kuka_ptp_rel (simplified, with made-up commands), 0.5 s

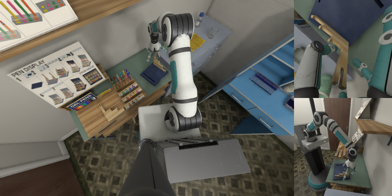R joints -5 50 77 -8 55 -17, 697 24 985, -2 -11 -99, 89 44 -7, 53, tips 0 -35 146, 112 -36 129, 20 28 147, -20 28 146, -110 -36 131. Torso joints 786. Base. Camera -1 181 1706, 36 -4 -93, -11 -99 0

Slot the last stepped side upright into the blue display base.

PTP_REL {A1 -0.02, A2 -4.28, A3 -0.19, A4 0.38, A5 4.44, A6 -0.68}
GRIP(52.7)
